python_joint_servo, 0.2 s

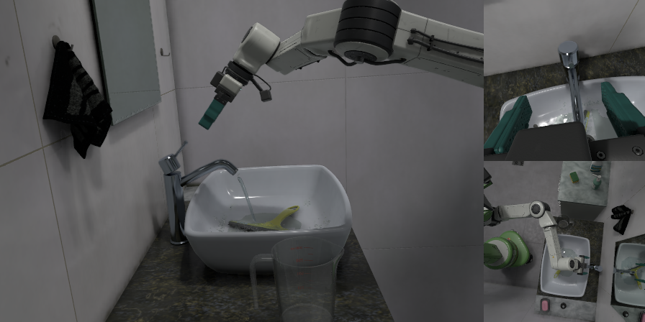R joints 28 110 102 88 107 70 99, 680 -630 340, 46 -40 -79, -66 -75 0, 94. Torso joints 401. Camera 1248 265 505, -57 -78 -26, -79 61 -7
arm.servo_j([0.494, 1.926, 1.777, 1.530, 1.865, 1.223, 1.730])
arm.gripper.move(0.094)
torso.move(0.401)

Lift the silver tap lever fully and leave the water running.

finish()
